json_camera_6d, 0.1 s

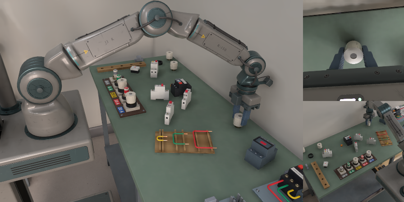R 333 67 931, 1 85 52, 36 49 -80, 39. Base. Camera 1378, 0 -85 -52
{"arm": {"position": [0.333, 0.067, 0.931], "rotation": [0.935, -0.191, 0.300, 0.356, 0.487, -0.798], "gripper": 0.039}, "base": [0.000, 0.000, 0.000]}

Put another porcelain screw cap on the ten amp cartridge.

{"arm": {"position": [0.332, 0.054, 0.923], "rotation": [0.935, -0.191, 0.299, 0.355, 0.488, -0.797], "gripper": 0.029}, "base": [0.000, 0.000, 0.000]}
